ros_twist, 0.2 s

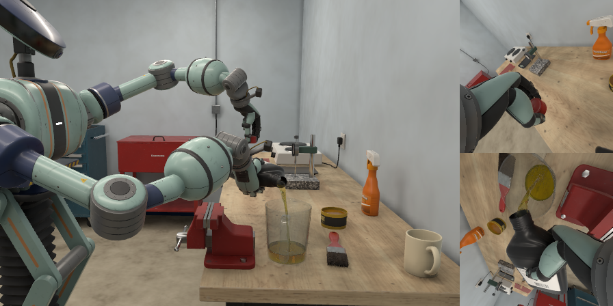R 641 120 206, 33 94 0, 1 0 -100, 49, tips 17 19 124, 21 83 126, 4 83 125, -12 83 121. L 618 349 274, 0 1 -100, -41 -91 -1, 31, tips 15 -23 124, 23 -67 125, 6 -69 125, -10 -43 55. Camera 594 -943 439, -4 99 -16, 100 4 0

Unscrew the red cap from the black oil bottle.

right_twist: {linear: {x: 0.000, y: 0.000, z: 0.000}, angular: {x: 0.00, y: 0.00, z: 0.00}}
right_gripper: {position: 0.035}
right_thumb: {thumb_x: 0.000, thumb_y: 0.000, thumb_z: 0.000}
right_index: {index_x: 0.000, index_y: 0.000, index_z: 0.000}
right_middle: {middle_x: 0.000, middle_y: 0.000, middle_z: 0.000}
right_ring: {ring_x: 0.000, ring_y: 0.000, ring_z: 0.000}
left_twist: {linear: {x: 0.000, y: 0.000, z: 0.000}, angular: {x: 0.00, y: 0.00, z: 0.00}}
left_gripper: {position: 0.015}
left_thumb: {thumb_x: 0.000, thumb_y: 0.000, thumb_z: 0.000}
left_index: {index_x: 0.000, index_y: 0.000, index_z: 0.000}
left_middle: {middle_x: 0.000, middle_y: 0.000, middle_z: 0.000}
left_ring: {ring_x: 0.000, ring_y: 0.000, ring_z: 0.000}
